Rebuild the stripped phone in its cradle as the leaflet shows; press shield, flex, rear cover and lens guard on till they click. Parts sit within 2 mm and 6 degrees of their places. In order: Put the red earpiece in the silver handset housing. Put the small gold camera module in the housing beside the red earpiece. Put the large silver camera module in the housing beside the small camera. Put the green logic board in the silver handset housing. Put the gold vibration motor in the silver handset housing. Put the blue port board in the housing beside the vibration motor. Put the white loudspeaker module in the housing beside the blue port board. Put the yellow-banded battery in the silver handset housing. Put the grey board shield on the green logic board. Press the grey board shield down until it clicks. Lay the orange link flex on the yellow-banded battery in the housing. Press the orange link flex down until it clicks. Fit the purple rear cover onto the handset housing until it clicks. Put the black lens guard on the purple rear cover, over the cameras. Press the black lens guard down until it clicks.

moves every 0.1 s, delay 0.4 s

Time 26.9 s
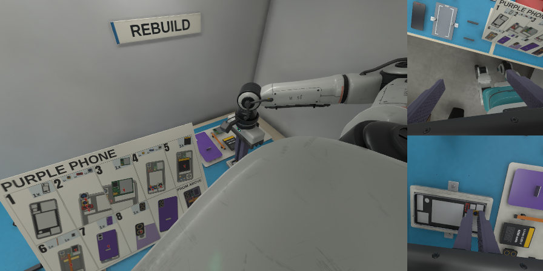C544 R530635350503600496452505588010e594545326 L419519234500600500562500578128e420478164 E449544

hold
hold
R500501500
R500503500
R500504500
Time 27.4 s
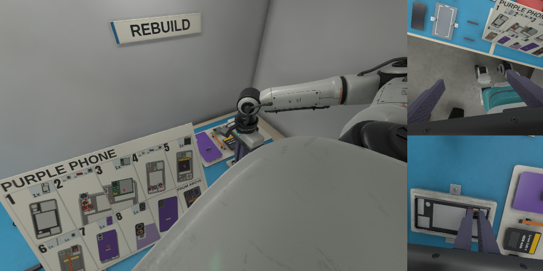C544 R530637348503600495452506588010e594544327 L419519234500600500562500578128e420478164 E449544

R500504500
hold
R500501500
hold
hold
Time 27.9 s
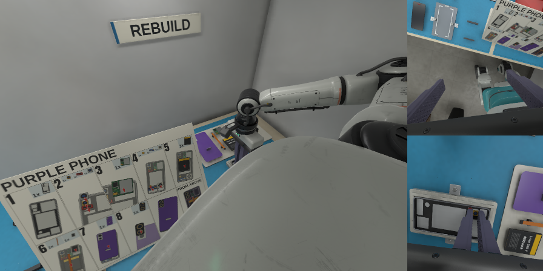C544 R530638348503600495452506588010e593544327 L419519234500600500562500578128e420478164 E449544

hold
R500500500500500500504
hold
hold
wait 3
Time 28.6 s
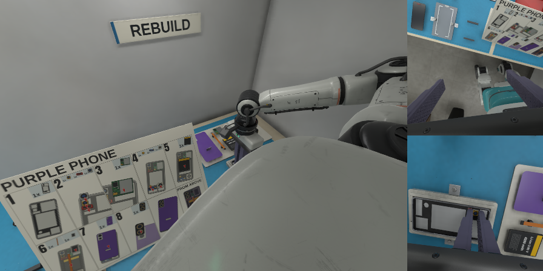C544 R530639348503600495452506588010e593544327 L419519234500600500562500578128e419478164 E449544

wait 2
R500494500
R501486503500501500500
R506479512500509500500
R511476524500518500506
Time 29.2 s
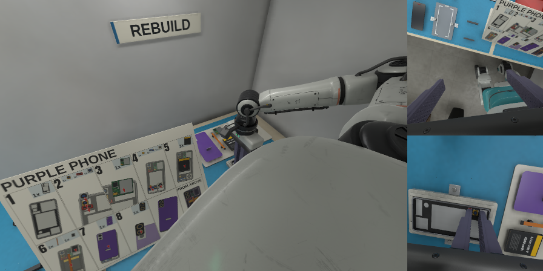C544 R530639348503600495452506588014e593544327 L419519234500600500562500578128e420478164 E449544

R518482537501525500500
R523491547501530500500e502502498
R526497552502533500500e497503503
R526499554502535500500e493499508
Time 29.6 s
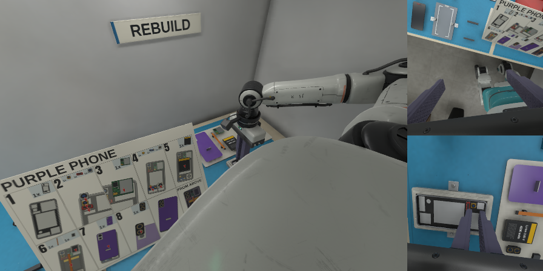C544 R531632352503600495461506592014e595545326 L419519234500600500562500578128e420478164 E449544

R526500553502536500500e489498511
R525500553503536499500
R524500551503534498500
R523501547502531498500
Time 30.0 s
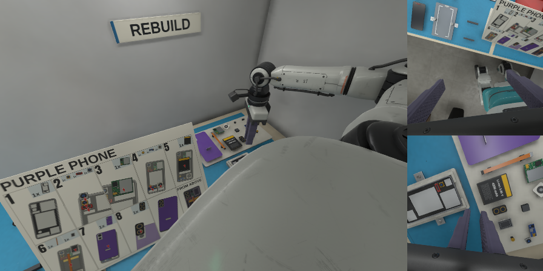C544 R541628373500600496506504600020e595545325 L419519234500600500562500578128e420478164 E449544

R519501539502527499500
R515501531502522499500
R511500522502512499500
R506500514
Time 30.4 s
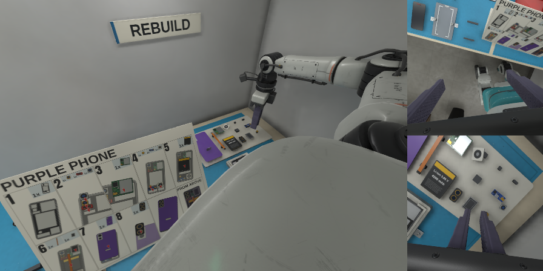C544 R552628395499600498556502583020e589543331 L419519234500600500562500578128e420478164 E449544

R503500507
hold
hold
hold
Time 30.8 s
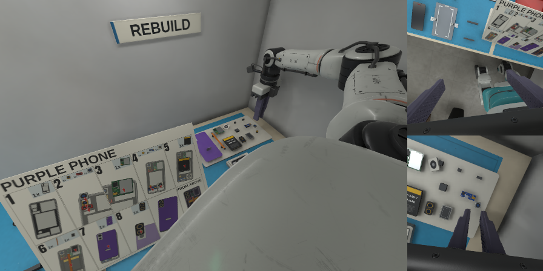C544 R558628407499600500576501565020e580542338 L419519234500600500562500578128e420478164 E449544

hold
R500506500
R500513499
R500520499
R500524500
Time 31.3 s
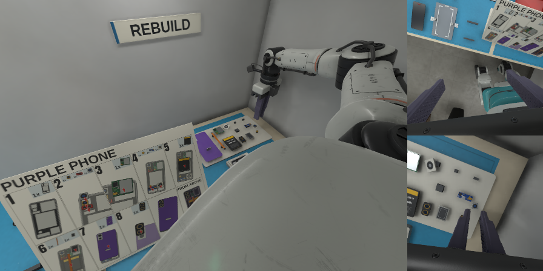C544 R558628409500600500576500565020e579541339 L419519234500600500562500578128e420478164 E449544

R500522500
R500518500
R500512500500500500500
R500507500
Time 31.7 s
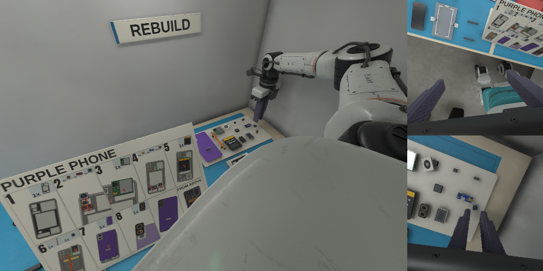C544 R558633408500600500576500565020e578542339 L419519234500600500562500578128e420478164 E449544

hold
R500501500
hold
hold
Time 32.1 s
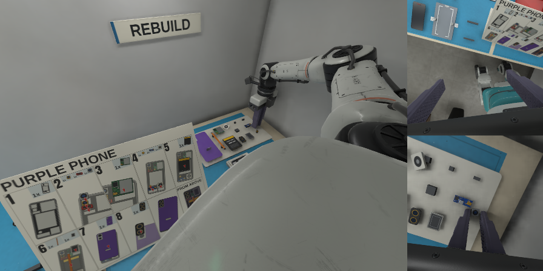C544 R558641408500600500576500565020e574543341 L419519234500600500562500578128e420478164 E449544

R500500500500500500492
hold
hold
hold
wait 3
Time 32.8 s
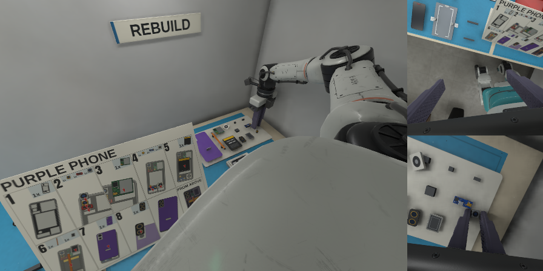C544 R558642408500600500576500565020e574544341 L419519234500600500562500578128e420478164 E449544

R500500500500500500497
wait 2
R500493500
R499486498
R494480488499501501500
R487477476499503501500
R479483462499504502500
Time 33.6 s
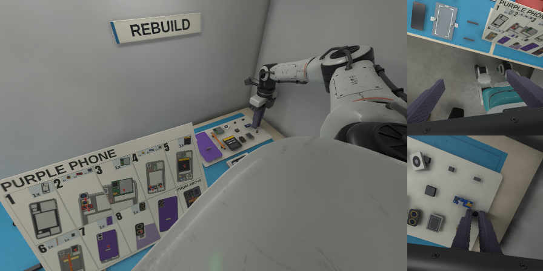C544 R558642408500600500576500565014e574543341 L419519234500600500562500578128e420478164 E449544

R474492452498505502500
R472498448497505502500
R470500447497505503500
R470501446498506503500e517504482
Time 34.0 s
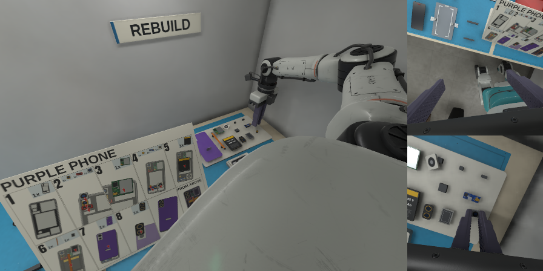C544 R555634403499600499577501564014e582542337 L419519234500600500562500578128e420478164 E449544

R471501446498506503500e514504485
R472501448497505503500e510504488
R474503452497504503500
R478507461498504503500
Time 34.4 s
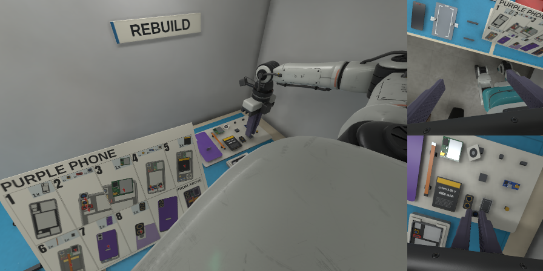C544 R542631378495600498582505557014e595544325 L419519234500600500562500578128e420478164 E449544

R485510469498504502500
R490511482
R496511493
R499507498
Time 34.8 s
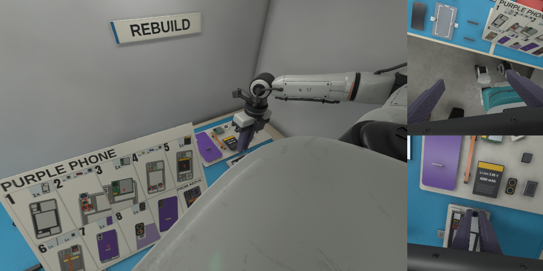C544 R531632359492600497586509551014e598545322 L419519234500600500562500578128e420478164 E449544

hold
hold
hold
hold
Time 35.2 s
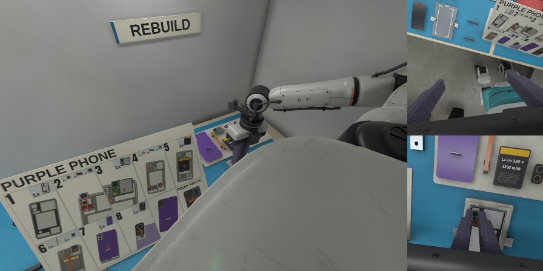C544 R527637350490599495587511548014e597544323 L419519234500600500562500578128e420478164 E449544

R500502500
R500503500
R500503500
R500502500
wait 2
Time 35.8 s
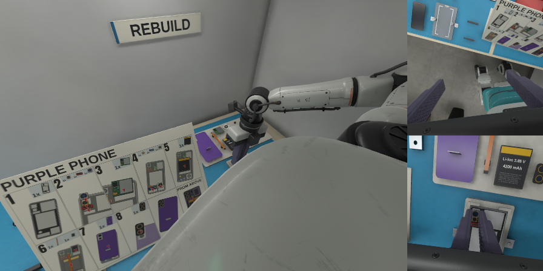C544 R527637350490599495587511548014e597544323 L419519234500600500562500578128e420478164 E449544

hold
R500500500500500500504
hold
hold
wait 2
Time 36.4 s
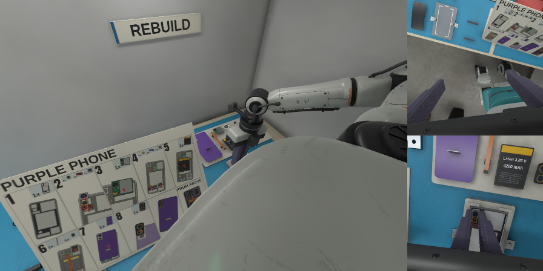C544 R527638350490599495587511548014e597544323 L419519234500600500562500578128e420478164 E449544

hold
R500495500
R500489501500502500500
R498482506500510500500
R496477514500520499527
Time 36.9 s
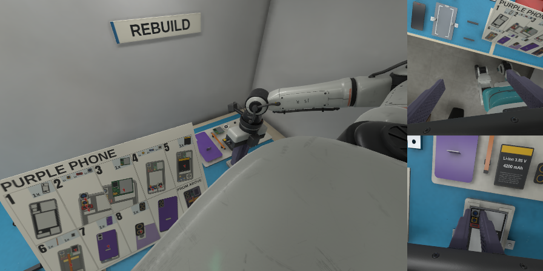C544 R527638350490599495587511548018e597544323 L419519234500600500562500578128e420478164 E449544

R493478527500529498500
R489483538500535497500
R487491545500538496500
R486497548500540496500
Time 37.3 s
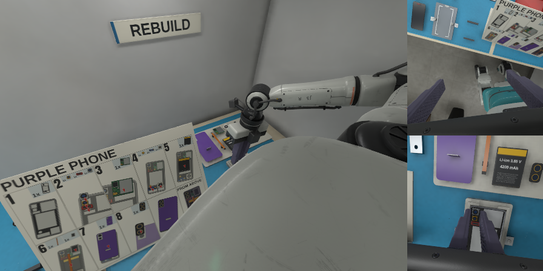C544 R527633351489599496590511542018e598544322 L419519234500600500562500578128e419478164 E449544

R486500548499541497500
R487500548499541497500
R488500544500540498500
R489500538500537498500e466494518 Le500500500
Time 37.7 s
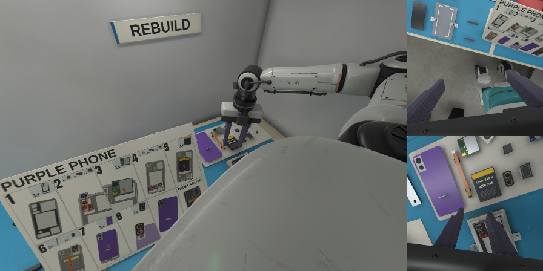C544 R522626369494600501599506485045e587542333 L419519234500600500562500578128e420478164 E449544

R492500531499531498500
R493499525499525499500
R496501516500514499500
R498500511
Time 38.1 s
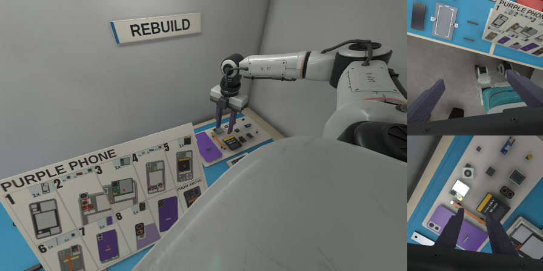C544 R516626387498600501577502436045e575541341 L419519234500600500562500578128e420478164 E449544

R499500505501500500500
hold
hold
R501500500500500500500
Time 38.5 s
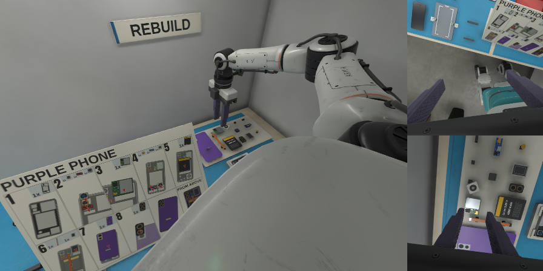C544 R513626398500600499548499412045e563540346 L419519234500600500562500578128e420478164 E449544

hold
hold
hold
R500506500
R500513500
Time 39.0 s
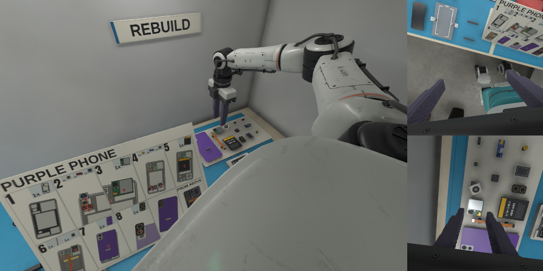C544 R513626399500600500548500412045e563540346 L419519234500600500562500578128e420478164 E449544

R500520500
R500523500
R500522500
R500517500
R500512500
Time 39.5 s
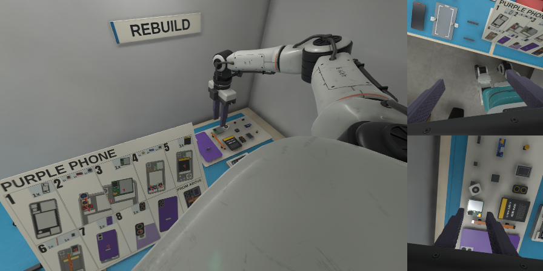C544 R513629399500600500548500412045e562540346 L419519234500600500562500578128e420478164 E449544

R500507500
R500503500
hold
hold
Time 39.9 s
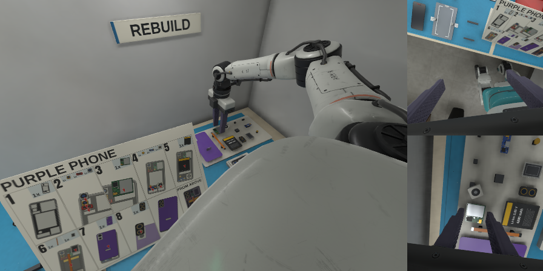C544 R513638399500600500548500412045e559543347 L419519234500600500562500578128e420478164 E449544

R500500500500500500492
hold
hold
hold
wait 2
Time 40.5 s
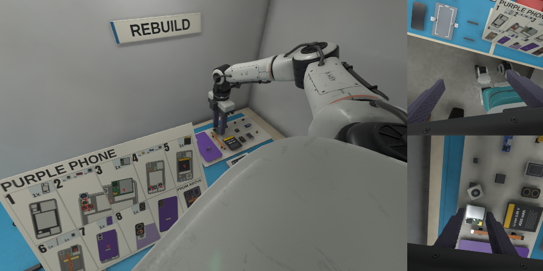C544 R513640399500600500548500412045e559544347 L419519234500600500562500578128e420478164 E449544

R500494500
R501487497
R507482486501500501500
R514482473
R520488460502501501500
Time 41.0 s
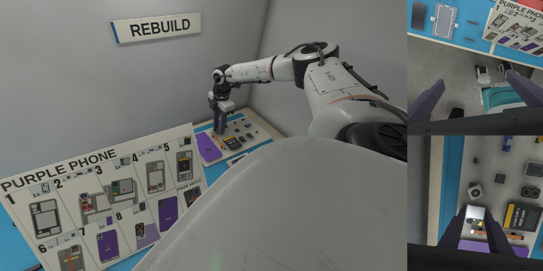C544 R513640399500600500548500412039e559544347 L419519234500600500562500578128e420478164 E449544

R525494452502500501500
R526498448502500501500
R525500448502500501500
R524502450502500501500e539507462
